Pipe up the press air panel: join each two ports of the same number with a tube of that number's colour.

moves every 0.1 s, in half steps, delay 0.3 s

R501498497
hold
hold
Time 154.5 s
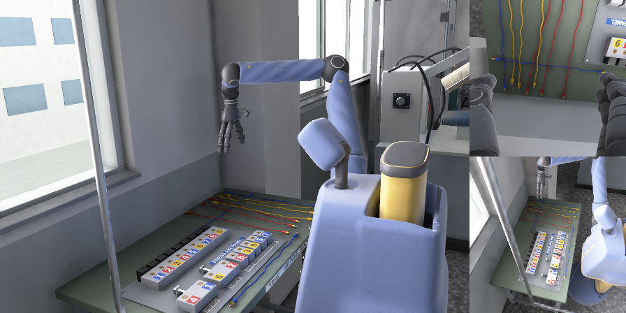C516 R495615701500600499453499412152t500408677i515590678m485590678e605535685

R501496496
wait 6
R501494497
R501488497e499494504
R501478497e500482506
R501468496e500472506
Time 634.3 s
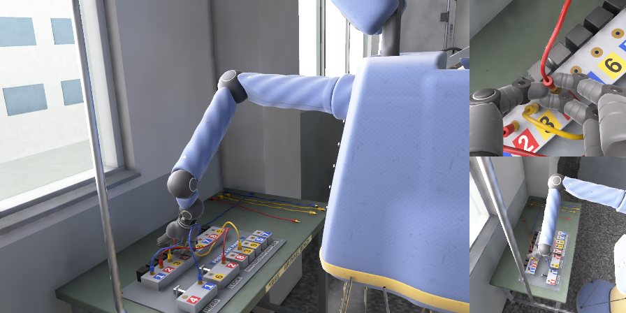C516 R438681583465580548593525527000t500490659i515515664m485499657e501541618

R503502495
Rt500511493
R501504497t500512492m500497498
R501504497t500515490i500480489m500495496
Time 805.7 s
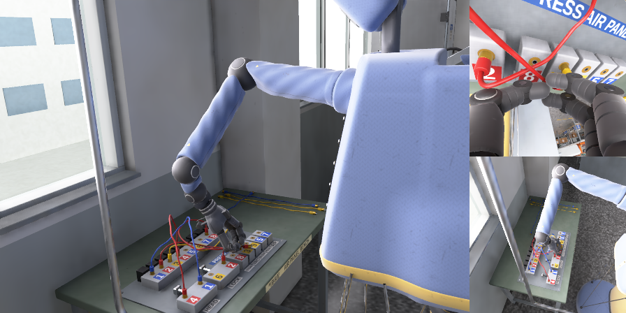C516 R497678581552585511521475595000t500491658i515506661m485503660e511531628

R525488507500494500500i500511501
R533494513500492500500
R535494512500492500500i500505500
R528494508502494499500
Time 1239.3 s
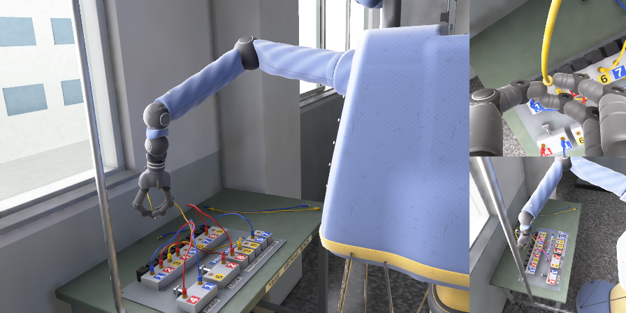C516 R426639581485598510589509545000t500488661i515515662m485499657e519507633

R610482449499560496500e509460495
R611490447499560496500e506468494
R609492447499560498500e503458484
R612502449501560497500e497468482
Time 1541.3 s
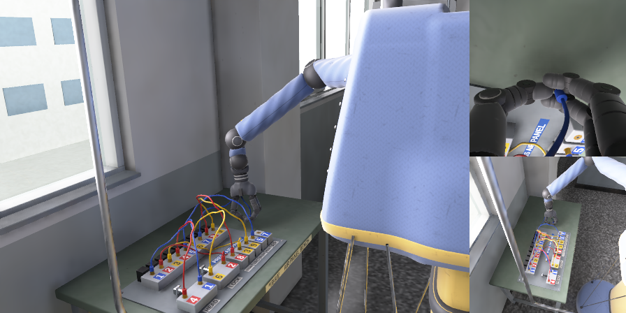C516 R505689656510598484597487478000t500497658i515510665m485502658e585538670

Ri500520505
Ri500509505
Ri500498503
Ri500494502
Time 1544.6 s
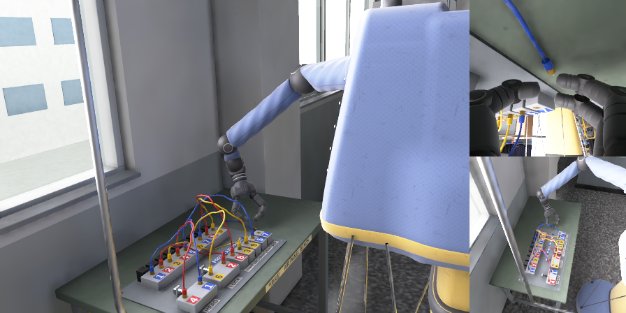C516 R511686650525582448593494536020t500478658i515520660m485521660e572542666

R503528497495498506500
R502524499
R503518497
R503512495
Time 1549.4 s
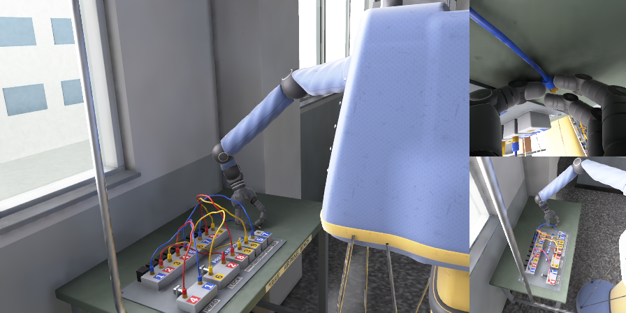C516 R514695652536584460591477534007t500484658i515519659m485508657e562546662

R503500495t500494502i500500501m500503501
R504498492i500494500
R505498490t500496503i500491500
R504502492
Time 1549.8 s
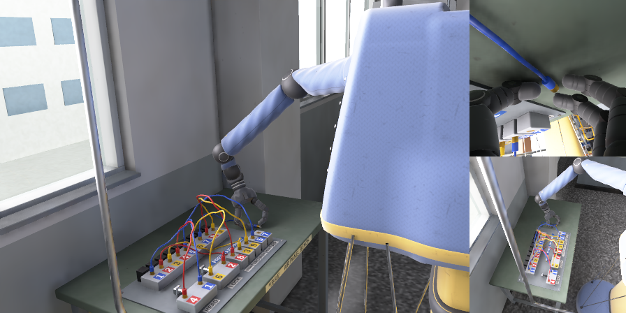C516 R514695653536584460591477534024t500478657i515529660m485519660e563546663

R503504495499500498500
hold
Rt500500501i500498499m500499499
Rt500504499i500496498m500497499
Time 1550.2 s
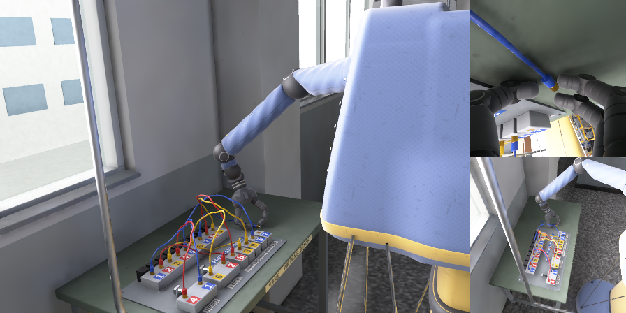C516 R515695652535584459592478534021t500477658i515521660m485520660e564546663

Rt500506498i500494498m500495498
R505504496t500511495i500491496m500490496
Rt500517491i500486493m500485493
Rt500518490i500484492m500485492
Rt500516491i500484493m500489495
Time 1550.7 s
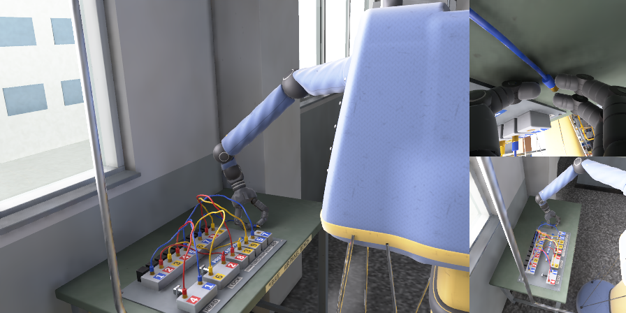C516 R514695652535584459592478534013t500481656i515517658m485516658e563546663

Rt500515491i500483493m500493498
Rt500515491i500481493m500494499
Rt500516490i500480492m500493498
Ri500479492m500493498
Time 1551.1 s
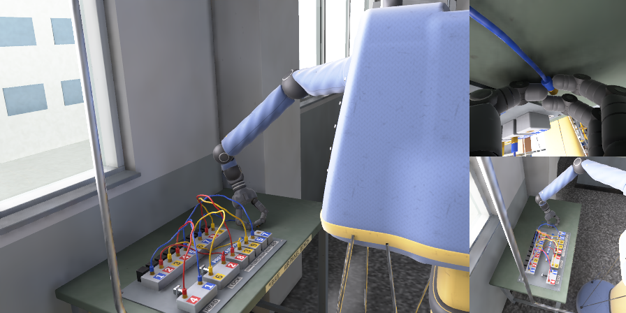C516 R515695652536584459591477534000t500489654i515515657m485503652e563546663

Rt500517489i500478491m500493497
R505498494t500516490i500480492m500494497
R505486494501502502500t500513492i500483493m500497498
R506470494504508505500t500511493i500484494m500498499e532478515
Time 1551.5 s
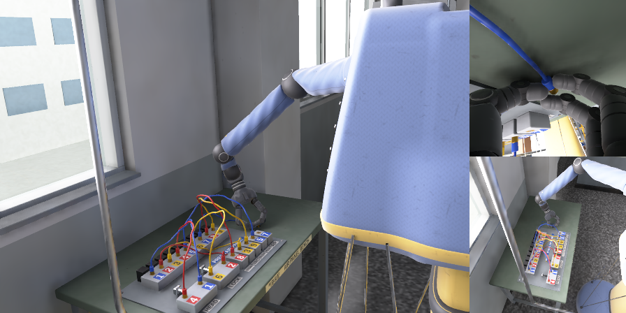C516 R515695652536584460591477534000t500489656i515514658m485500654e563546663

R510450493512520511500t500509494i500486494m500501500e574458529
R512440490517530516500t500506496i500489495m500503501e616456535
R513444488520536517500t500503498i500491496m500505502
R516456483522540516500t500504497m500503502
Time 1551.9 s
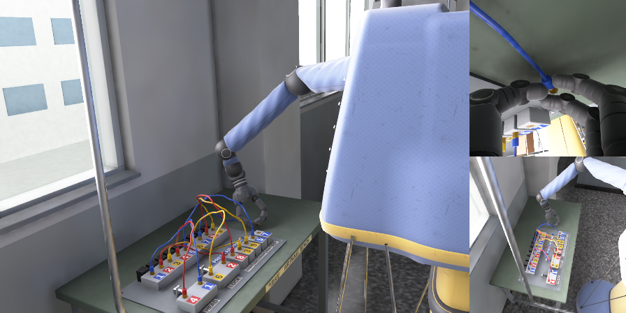C516 R516689651530587461594479526000t500489657i515514660m485501655e574539667

R512466479524544516500t500503498i500492497m500503502
R513480475524546511500
R513484475524544509500
R513486475525544507500t500505497i500491496m500500501
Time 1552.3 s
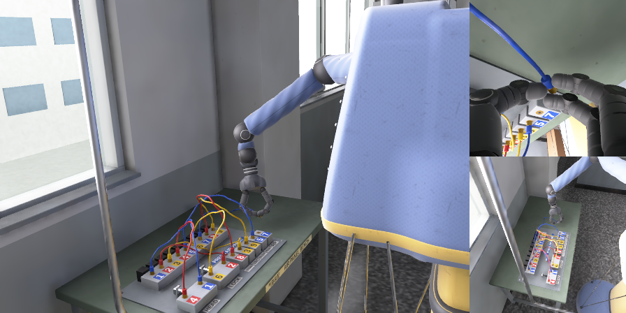C516 R518680649508596472599490493000t500488658i515514660m485505657e602534672

R515486474525546505500t500506496m500499500
R515486474526546502500t500507496i500490495e515498500
R512492477525542501500t500508495m500498499e488498502
R507498477525540499500t500509494i500489494
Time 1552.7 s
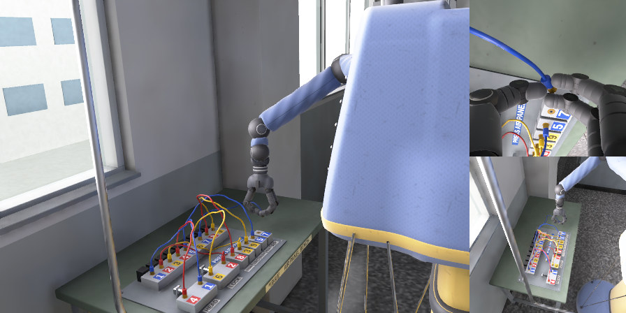C516 R521677644496599491591500459000t500487658i515513660m485505658e616534672

R506502477525536494500i500488493m500498498
R503506476525532492500t500510494i500487493m500497498
R501514475523530493500
R499514475523528493500
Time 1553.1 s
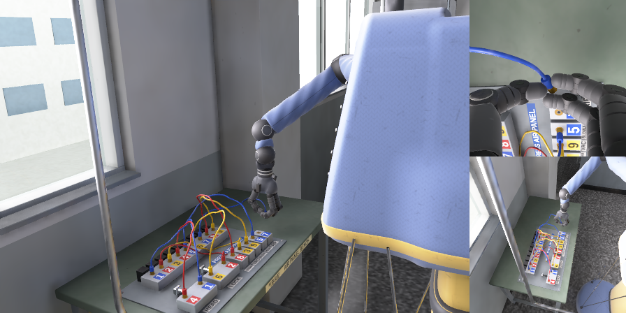C516 R522676641496599512574510434000t500488658i515513660m485504657e609534673

R500510479520524492500
R501506483514518491500
R501502489507508496500
Rt500508495i500488494m500500501
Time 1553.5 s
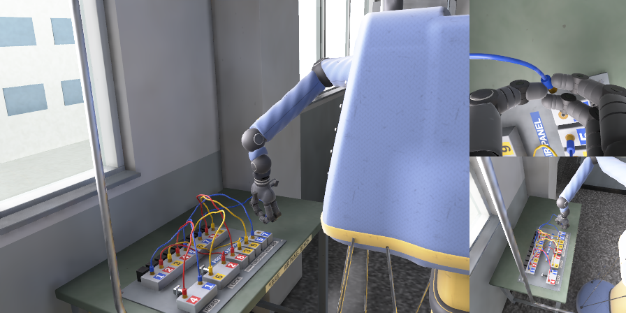C516 R523680636505596528560519422000t500488658i515513660m485502656e589538670

Rt500505497i500491496m500503502
Rt500504498
R498500494502502499500
R493512483502504499500
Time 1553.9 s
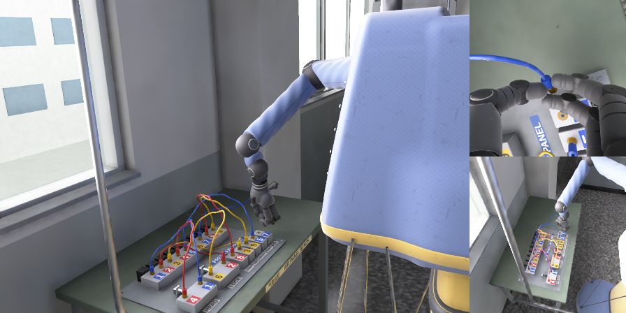C516 R523680635508595530557520421000t500488658i515513660m485503657e584539669

R487522473
R488518476499502498500
R493508485
R497500490
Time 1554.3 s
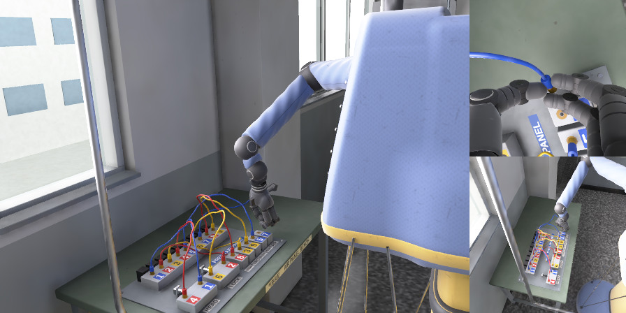C516 R521683632509595531556521420000t500488658i515513660m485505658e579541668

R499498490501500502500
R497496490
R498496492
R498498492i500492496
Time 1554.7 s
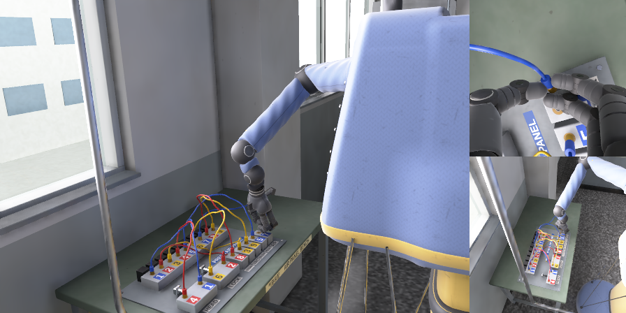C516 R520685630509595530555520419000t500488658i515513660m485505658e576542667

R498496492t500505497i500491496
R497494490t500506496m500499500
R497494490t500508495i500489494
R497492490m500498499
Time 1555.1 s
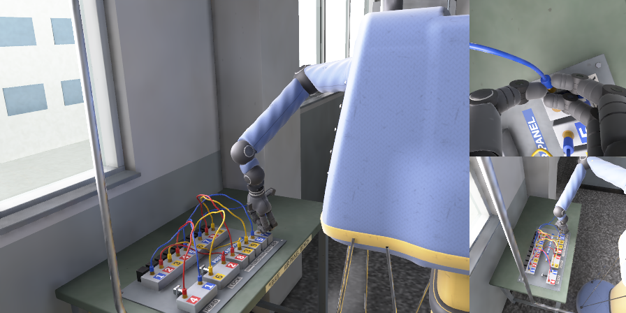C516 R519685630509595530555521419000t500487658i515513660m485505658e575542667

R496492489t500510494i500488494m500497499
Rt500511493i500487493m500497498
hold
hold
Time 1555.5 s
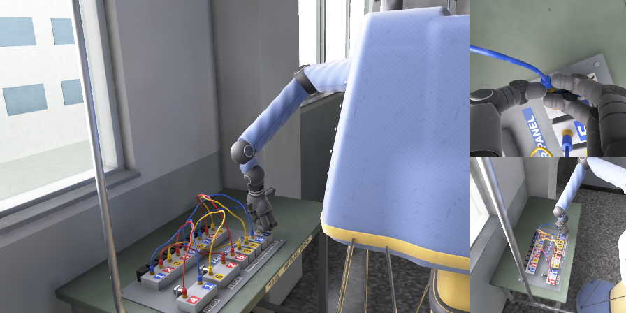C516 R519684629509595531555521419000t500487659i515513661m485503657e574542667

hold
hold
hold
hold
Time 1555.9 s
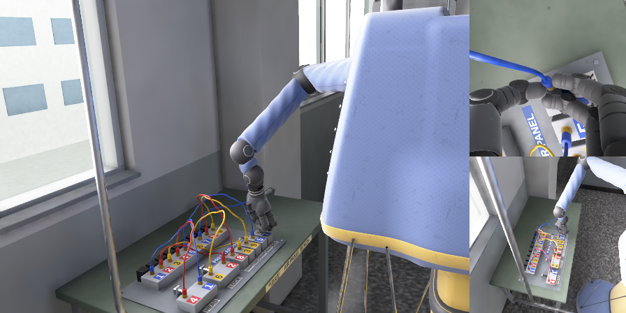C516 R519684628509595530555521419000t500487659i515513661m485502656e574542667

hold
hold
hold
hold
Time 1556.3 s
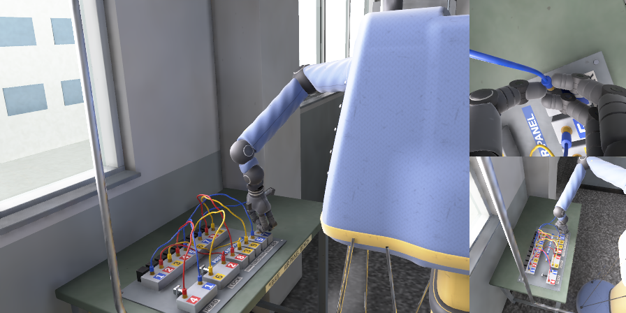C516 R519684628509595530555521419000t500487659i515513661m485502656e574542667

hold
hold
hold
hold
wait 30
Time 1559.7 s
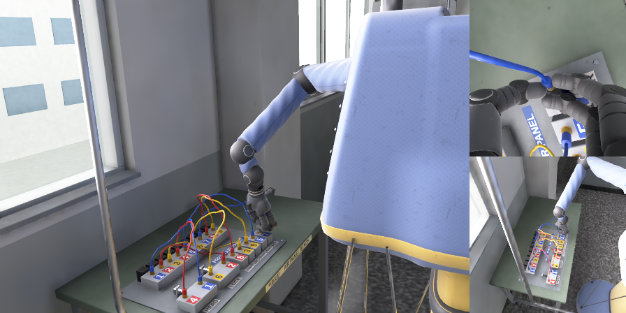C516 R519684628509595530555521419000t500487659i515513661m485502656e574542667

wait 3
R498496492
R497494490
R496494489
R495494489
R495494489
R496494489
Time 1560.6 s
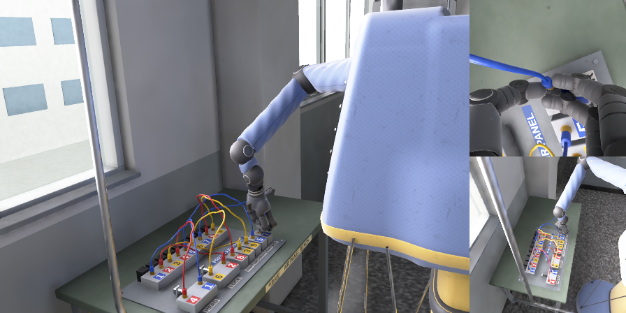C516 R519684628509595530555521419000t500487659i515514661m485502656e573542667

R497496490
R498498492
hold
hold
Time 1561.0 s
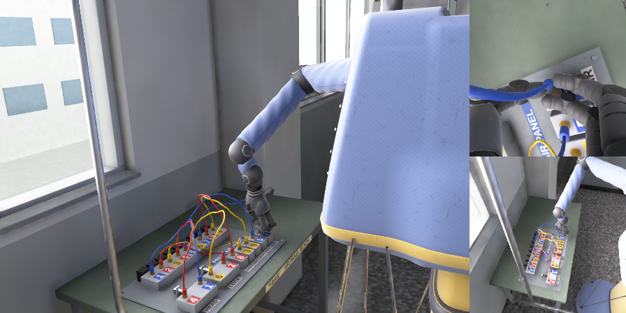C516 R518683626509595530555521419000t500487659i515514662m485502656e572542666

Ri500485491
hold
Rt500513491i500483489m500498498
R498496494t500519486i500478485m500493495
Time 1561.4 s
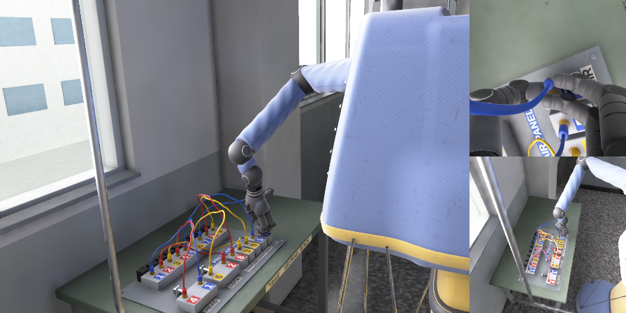C516 R518683626509595530555521419000t500487659i515515662m485502656e571543666

Rt500521485i500476484m500492495
R498496494494500502500t500522484i500475483m500491495
R497494497489500504500
R497494497485498505500
R497494497480498504500
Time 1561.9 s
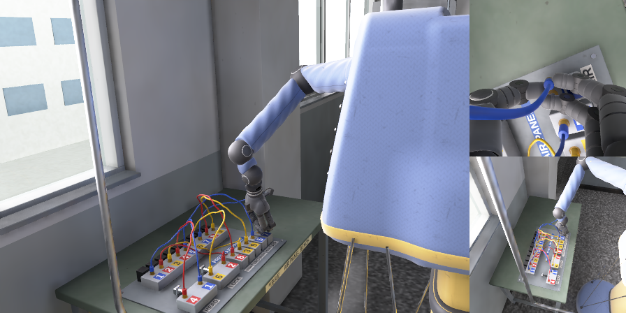C516 R517683626509595530555520419000t500487659i515515662m485500655e573542666

R497494497480500504500e554492513
R499494496483500505500
R499494496
R500494500
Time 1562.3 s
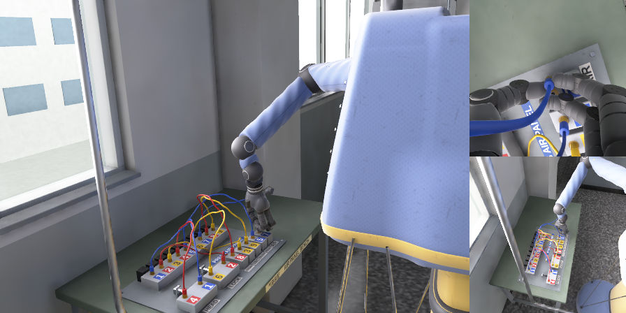C516 R517683626507598518556511418000t500487659i515515662m485499655e583541669

R500494500t500520486i500475484m500494496
R503490501t500519487
R503486501t500516489i500478486m500496497
R501482497t500510494i500494499m500496499
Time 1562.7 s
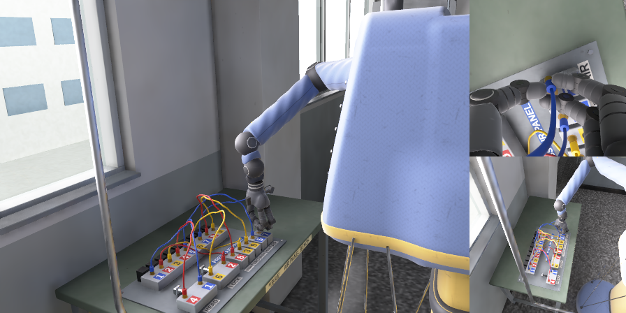C516 R517683626505599513556508417000t500488659i515515662m485499655e587540670

R500480492t500508496i500497500m500497500
R495478483500498500500t500507496i500498500
R487478473500484500500t500510493i500495498m500495498
R484480467499474498500t500510493
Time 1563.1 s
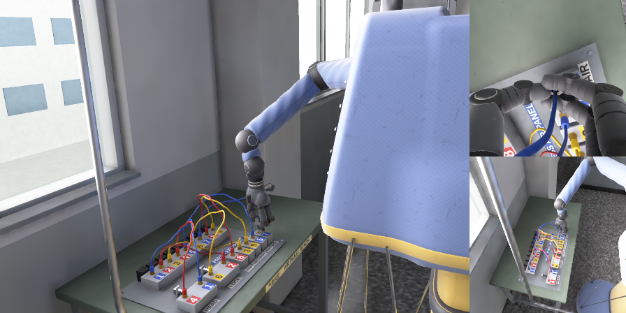C516 R517680627505599513556508417000t500493657i515502656m485501656e589539670

R488488476499480498500t500508495i500496499m500496499
hold
hold
Rt500508495m500495499
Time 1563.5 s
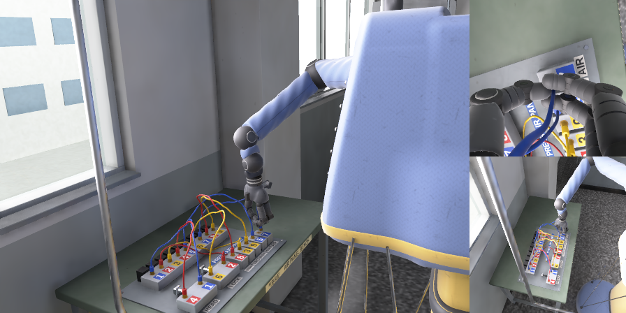C516 R514676621504599513566507425000t500493657i515502657m485501656e585538670

hold
Ri500496498
Rt500509494i500495498
hold
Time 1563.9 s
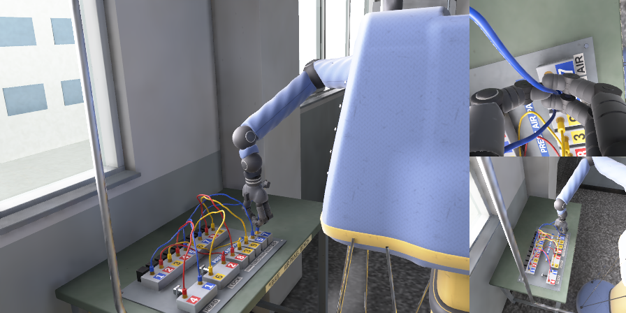C516 R514676621504599513567507426000t500494658i515502657m485502657e585538670

R503494501
R504492507m500494498
R507490515
R508492525e526490504
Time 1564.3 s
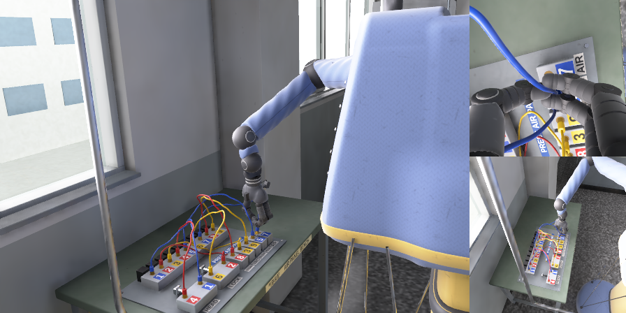C516 R514676621504599513567507426000t500494658i515502658m485501658e585538670

R507496529e526492504
R506500527e525498505
R506502519e520504504
R501496510e513502502
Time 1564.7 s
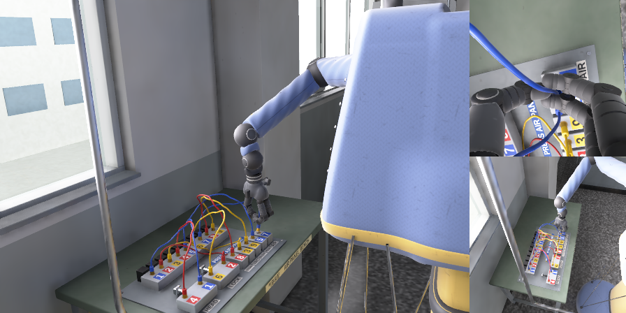C516 R516675627504599513567507426000t500494658i515502658m485501658e589536671

R501498502e506500500
Re504502501
hold
hold
